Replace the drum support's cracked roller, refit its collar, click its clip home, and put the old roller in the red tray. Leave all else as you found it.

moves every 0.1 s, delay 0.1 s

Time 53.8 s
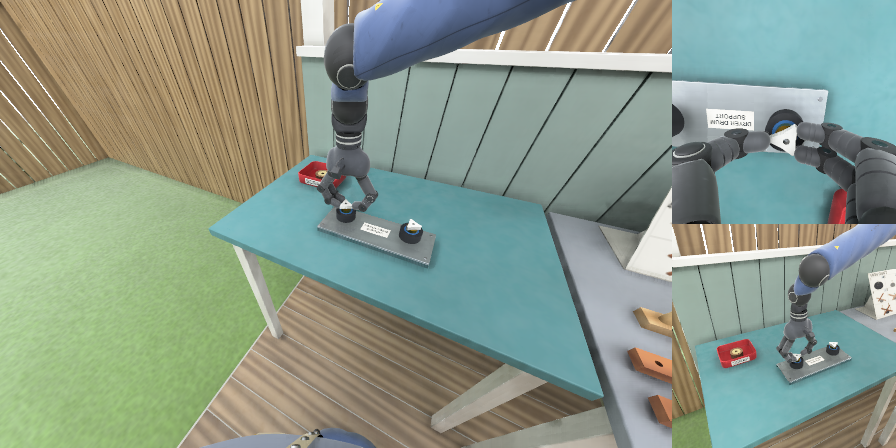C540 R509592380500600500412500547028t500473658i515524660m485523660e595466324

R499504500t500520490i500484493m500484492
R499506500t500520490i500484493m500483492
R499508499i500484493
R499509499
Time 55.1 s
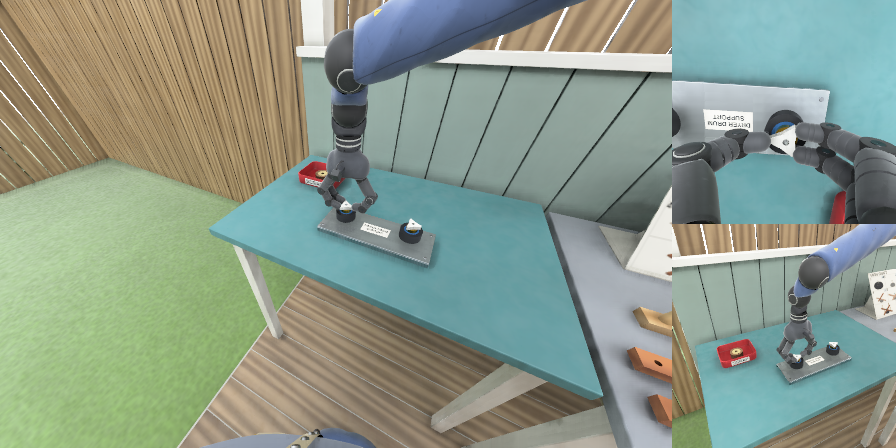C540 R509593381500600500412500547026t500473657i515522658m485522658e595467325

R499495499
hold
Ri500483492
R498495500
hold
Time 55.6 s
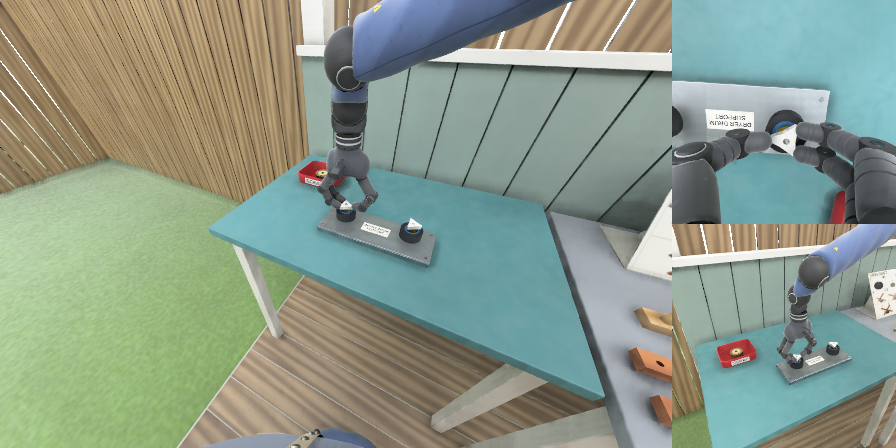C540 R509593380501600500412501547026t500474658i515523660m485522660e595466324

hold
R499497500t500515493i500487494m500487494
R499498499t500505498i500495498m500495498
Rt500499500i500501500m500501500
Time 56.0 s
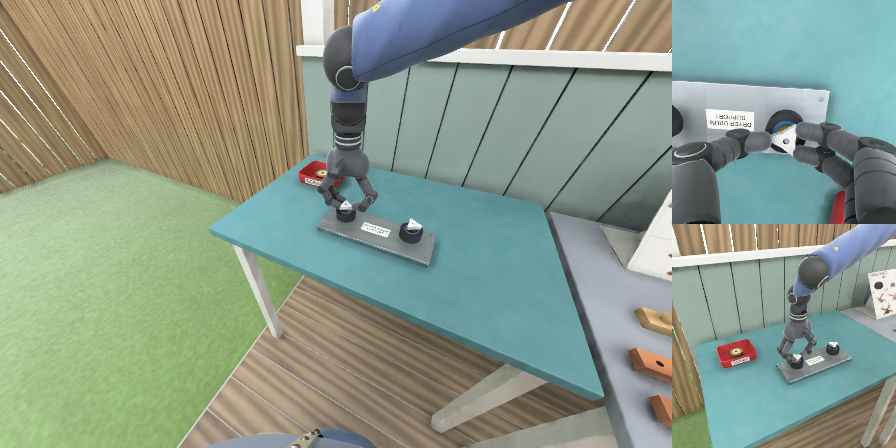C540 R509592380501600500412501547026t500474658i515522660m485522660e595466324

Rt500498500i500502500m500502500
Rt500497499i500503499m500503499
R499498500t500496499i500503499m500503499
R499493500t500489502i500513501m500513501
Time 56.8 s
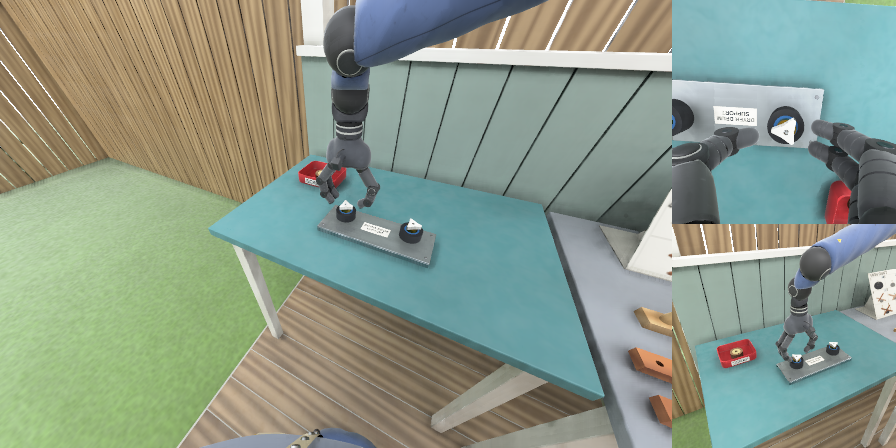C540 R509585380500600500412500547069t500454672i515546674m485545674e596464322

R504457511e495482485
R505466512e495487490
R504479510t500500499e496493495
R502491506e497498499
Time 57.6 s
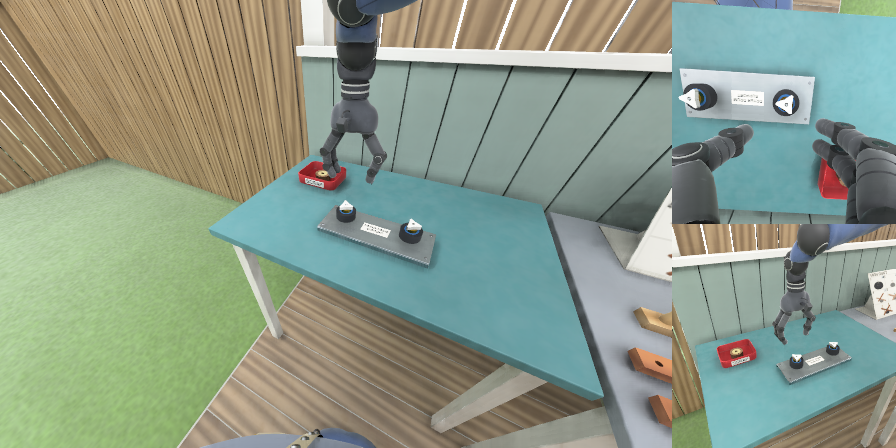C540 R512568386500600500412500547080t500448676i515551678m485550678e594455314

hold
hold
hold
hold
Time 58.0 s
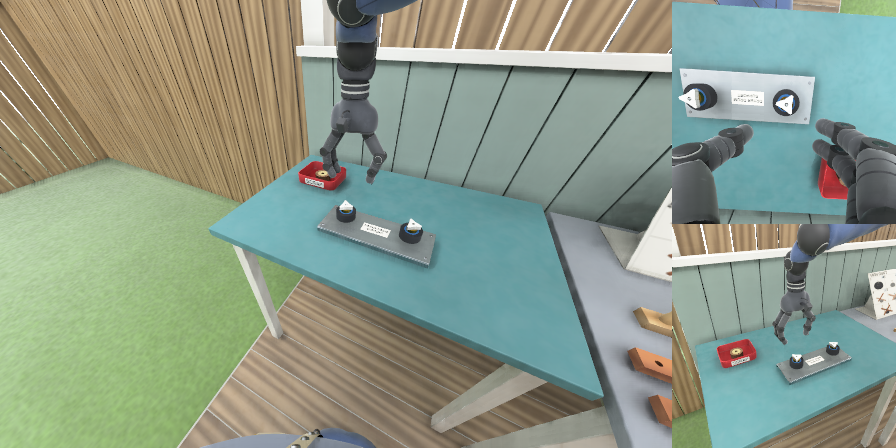C540 R512568386500600500412500547080t500448676i515551678m485550678e594455314

hold
hold
hold
hold
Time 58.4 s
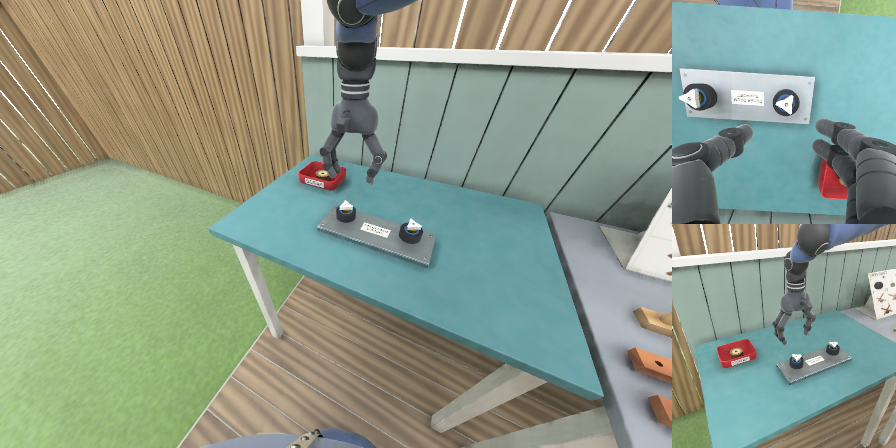C540 R512568386500600500412500547080t500448676i515551678m485550678e594455314

done
